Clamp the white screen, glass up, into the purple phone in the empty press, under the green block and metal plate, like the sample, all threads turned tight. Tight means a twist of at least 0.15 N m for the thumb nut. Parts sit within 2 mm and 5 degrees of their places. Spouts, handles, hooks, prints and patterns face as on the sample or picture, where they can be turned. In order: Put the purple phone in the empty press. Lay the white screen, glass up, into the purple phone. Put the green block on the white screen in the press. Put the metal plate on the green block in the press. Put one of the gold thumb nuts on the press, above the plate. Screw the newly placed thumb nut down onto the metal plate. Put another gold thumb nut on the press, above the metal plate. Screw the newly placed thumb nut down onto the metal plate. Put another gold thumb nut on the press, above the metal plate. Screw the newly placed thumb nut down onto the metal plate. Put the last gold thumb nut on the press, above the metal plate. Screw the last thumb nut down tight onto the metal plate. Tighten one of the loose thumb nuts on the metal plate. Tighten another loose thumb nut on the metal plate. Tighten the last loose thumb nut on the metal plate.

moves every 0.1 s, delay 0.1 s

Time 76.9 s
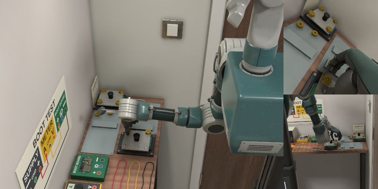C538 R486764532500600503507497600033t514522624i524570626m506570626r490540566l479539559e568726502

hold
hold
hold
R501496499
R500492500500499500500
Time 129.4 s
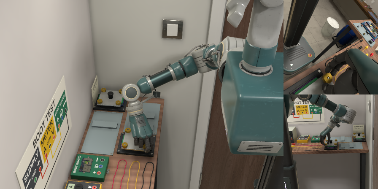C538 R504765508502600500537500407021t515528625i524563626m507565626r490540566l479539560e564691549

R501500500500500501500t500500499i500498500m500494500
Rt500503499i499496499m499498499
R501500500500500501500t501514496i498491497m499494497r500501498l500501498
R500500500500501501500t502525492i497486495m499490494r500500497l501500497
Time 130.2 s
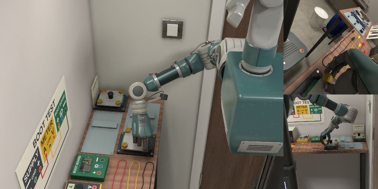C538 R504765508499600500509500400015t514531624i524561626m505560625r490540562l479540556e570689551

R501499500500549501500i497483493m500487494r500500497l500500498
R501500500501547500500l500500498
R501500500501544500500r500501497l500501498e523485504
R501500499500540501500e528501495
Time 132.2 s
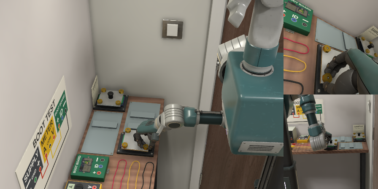C538 R504765507500600503418498557015t514531624i525561626m507560625r490543556l478542551e609718495

R499499498501518500500t506519493i497487495m499492496
Rt508522492i497486495m499490495
Rt508526491i497485495m499489495
Rt509528489i496484494m499488494
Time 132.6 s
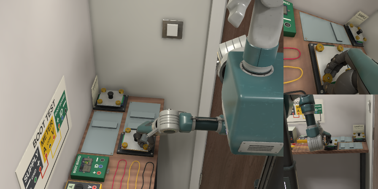C538 R504765507500600504433497574015t513530624i525560625m506560625r490543556l478542551e605721490

hold
hold
R499499499
hold
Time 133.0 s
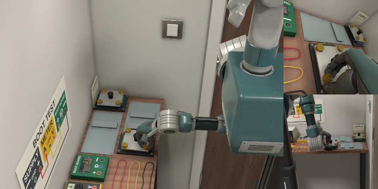C538 R504765507500600504433497574015t514530624i524560626m506560625r490543556l478542551e605721490

hold
R499499499500513500500e491504502
R499499499500524500500e482507504
R499498499500520500500
hold
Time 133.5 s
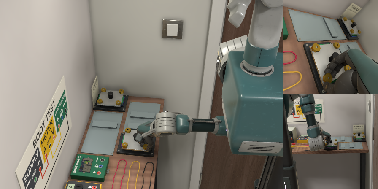C538 R504765507501600503449497586015t513530624i523560626m506560625r490543556l478542551e601723491

hold
R500499499500513500500e488503506
R500499499500523500500e478505508
R500499499501519500500e482505506
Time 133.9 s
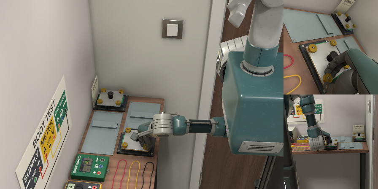C538 R504765507501600503461498592015t513530624i524560626m506560625r490543556l478542551e598724491

hold
R500498499500502500500
Rt511528489
R500499499500503500500e497500501
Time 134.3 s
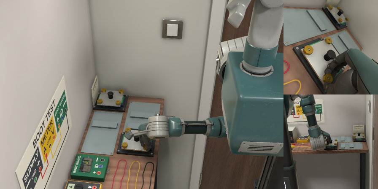C538 R504765507501600503472497596015t513530624i524560626m506561625r490543556l478542551e594725493

R500499499500513500500e487503501
R500499499500523500500
R501499499500519500500e484505488
hold
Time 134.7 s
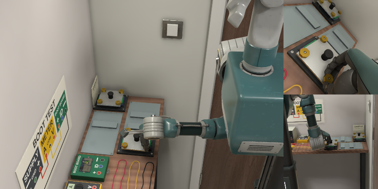C538 R504765507501600503492497600015t514530624i523559626m506562625r490543556l478542551e589726491

hold
hold
R502499499500510500500
R502499499500518500500
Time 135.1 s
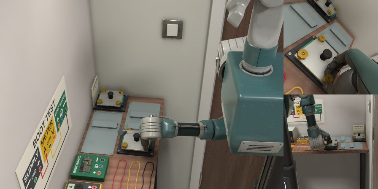C538 R504765508501600503498497600015t514531624i524559626m506562625r490543556l478542551e587727489

R502499499500516500500
hold
Rm500485493
hold
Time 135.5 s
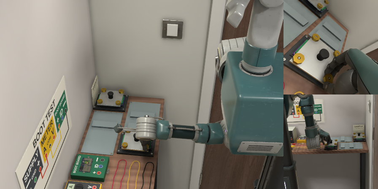C538 R504765508501600502512498599015t514531624i524559626m506562625r490543556l478542551e584728485

R502499498500503499500
R502499498500513500500
R502499498500523500500
R502499498500519500500
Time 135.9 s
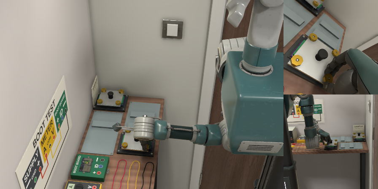C538 R504765508501600502527498596015t514531624i524559626m508562625r490543556l478542551e580729480

hold
hold
R502499498500513500500
R501499498500524500500e476500472
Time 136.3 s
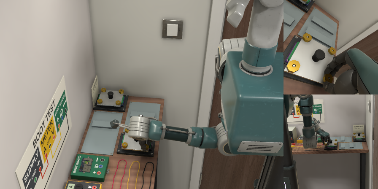C538 R504765508501600502535498594015t514531624i524559626m508562625r490543556l478542551e578729479

R501499498500520499500
Rt512528489m497484493
R502499498500502500500
hold
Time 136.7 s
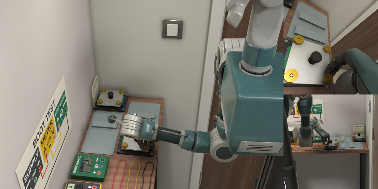C538 R504765508502600501554498584015t512531624i524559625m506563626r490543556l478542551e571729472

Rt511521493i498489496m500487495
R502498498t504507499i499496499m501496499e499500496
Rt500499500i500501500m501501500
Rt500499500m500502500
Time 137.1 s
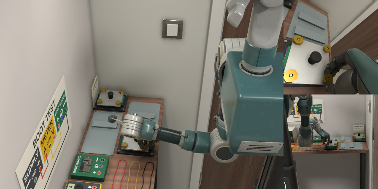C538 R504765508502600502554498584016t512530624i525559626m506563626r490543556l478542551e571729471

Rt501499499i499502499m500502499
Rt501498500i499502500
Rt501495500i500507500m500504500r500499501l500499501
Rt502494501i500510500m500506500r500499502
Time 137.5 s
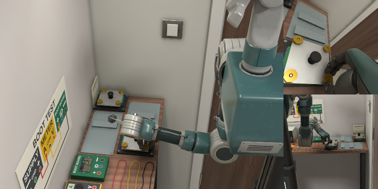C538 R504765507502600502555498584021t512528624i524562626m506566625r490543556l478542551e571729470

Rt502496500i499510499m500503500r500498506l501498505
Ri499503499r500499504l501499503
R501499499t501500500i500499500l501499506
R501496499r500498503e499500496
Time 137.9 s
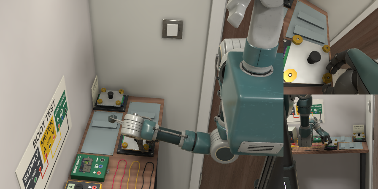C538 R504765507502600501555498584032t514524624i524571625m506570626r490541561l479540555e571729470

R501491499500499500500r500498503l500499504e498499493
R499484499500493500500r500499503l500500502e501500497
R498479500501484500500l500500501e508501509
R496483500501470500500r500501501e521502533
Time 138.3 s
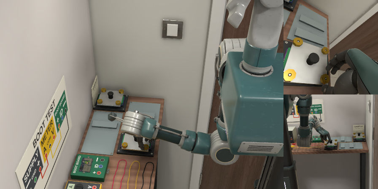C538 R504760507502600501549498587031t515524624i524570625m506570626r490539564l479539559e571729469

R494491500500458500500r500501501e532499547
R494497501500450500500r500501501e539494553
R493499500500446501500e540489555
R492499499500444501500e539484554
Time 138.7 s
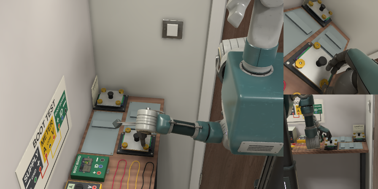C538 R501757508501600503491497600031t515524624i524570625m506570626r490540565l479539559e583728484

R492499499499443500500
R491499499499443500500
R491499500499443501500e517458581
R491499501499443501500e505447586
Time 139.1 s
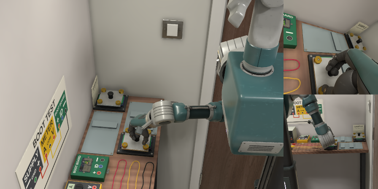C538 R497757508500600503422498563031t515524624i524570625m506570626r490540566l479539559e596720508

R491498501499443501500e489436587
R490498500498443500500e470426583
R490499499498445500500e453419574
R491498501498454500500e450429553
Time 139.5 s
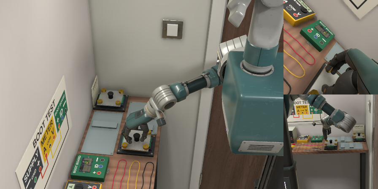C538 R494757508499600502401499487031t515524624i524570625m506570626r490540566l479539559e593696542

R493498502499464500500e457447532
R494498502499469500500e466466517
R495498502499470501500
R494498502499470501500
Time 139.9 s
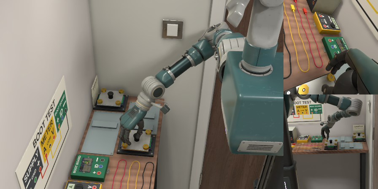C538 R491756509500600501421500439031t515524624i524570625m506570626r490540566l479539559e576674558

R494499500500469500500
R494499498500467500500
R494498498499459500500
R493498499499450499500
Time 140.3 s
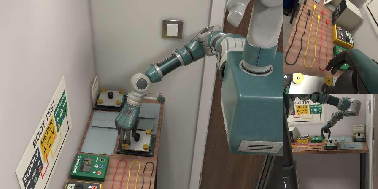C538 R489756510500600501456500410031t515524624i524570625m506570626r490540566l479539559e569677557

R491498499500445499500
R491499500500444500500
R492501500500445500500
R493503500501448499500e451507476
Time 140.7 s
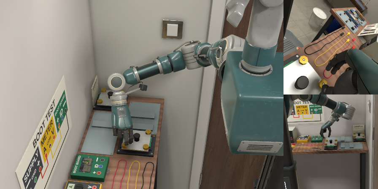C538 R485756510500600499530499404031t515524624i524570625m506570626r490540566l479539559e553688549

R494511500502460499500e461504479
R496520501502475500500
R500521500501487500500
R501515500
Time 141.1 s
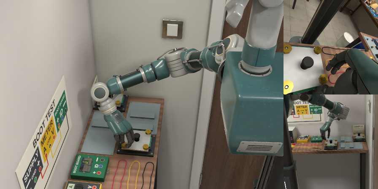C538 R483762510501600501571500430031t515524624i524570625m506570626r490540566l479539559e537691541

R501507499
R501503499
hold
hold
hold
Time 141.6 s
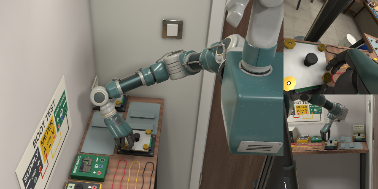C538 R483765511501600501573500431031t515524624i524570625m506570626r490540566l479539559e536692539

hold
R502499499
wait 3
R502500500t500504500i500496500m500495500
R502501500500500499500t500505500i500495500
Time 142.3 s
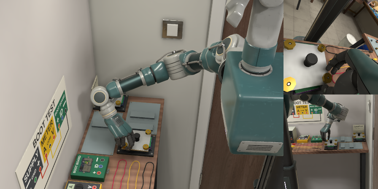C538 R483765511501600501573500431029t515525624i524569625m506569626r490540566l479539559e536692539

R502501499499500500500i500495500m500494500
Rt500504500i500495500m500494500
Rt500504500i500495500m500494500
R501499499499504501500t500499500i500495500m500499499
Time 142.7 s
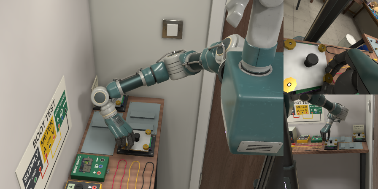C538 R484765511501600500573499432020t515529624i524563625m506563626r490540566l479539559e537693539

R501499500499522501500i500495500m500500499
R501500500499542502500t501507498i499498499m500495498
R502500500500553501500t502517495i498493497m500490496r500500498l500500498
R501499500500555501500t503525491i497489495m499485494r500500497l501500497e544490523
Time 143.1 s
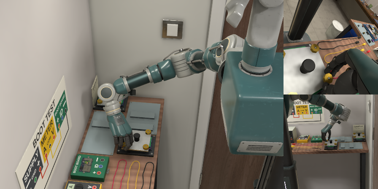C538 R484765511499600499542500409017t515529624i524560625m506563626r490540566l479539559e543692543

R501499499500556501500t503528490i497487495m499484493
R501499499500555501500t504527490m499484493r500500497l501501497
R501499500500550501500r500500497
R500499500500544500500l500500498
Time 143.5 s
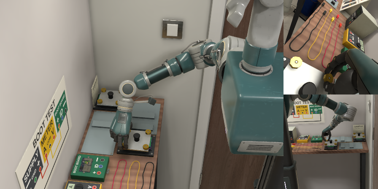C538 R484765510498600500467500406015t513532624i524560625m506562626r491540562l479540556e561688551

R500499500501541500500r500500497l500500498
R500499500501539500500e523499502
R500499499500537501500t507526490m499483492r499501497l500501498e532521489
R500499500500538501500e541541473
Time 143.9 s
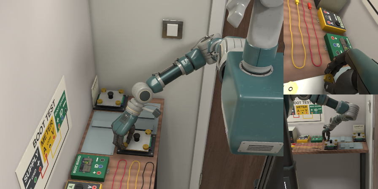C538 R484765510499600501422500438014t511532624i524559625m506563626r491540559l479540553e570684554

R500499500501543501500
R499499501502548500500t510527490r500501499l500501498
R499499503502552500500
R499499504501555500500t513527490m499482492r500501499
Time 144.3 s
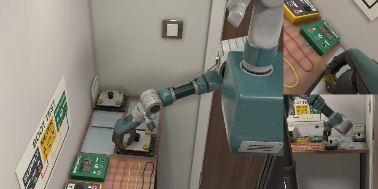C538 R483765509499600502400499493014t508532623i524558625m506563626r490541557l478542551e585703538

R500499504502557500500t515527490r500501499
R501499503502555500500
R501499503502537499500t518527489m499481491
R503499504502516499500i498492497m499479490
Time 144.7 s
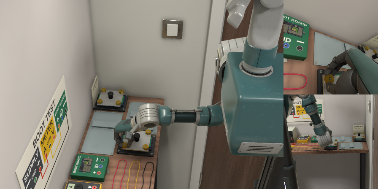C538 R483765509499600502422498563013t508532623i524557624m507564626r490542556l478542550e587723505

R503499503
hold
R502499502501502499500t515527489m495479489
R502499502501512499500
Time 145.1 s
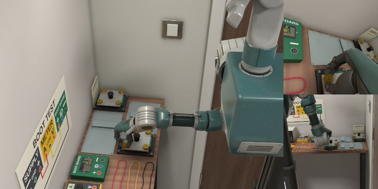C538 R483765510500600503427498568014t511532624i524558625m511564626r490542556l478542550e585725499

R503499502501522499500e485505487
R503499502501519499500t516528488m493478488
Re493501502
Rt519527488m497478489
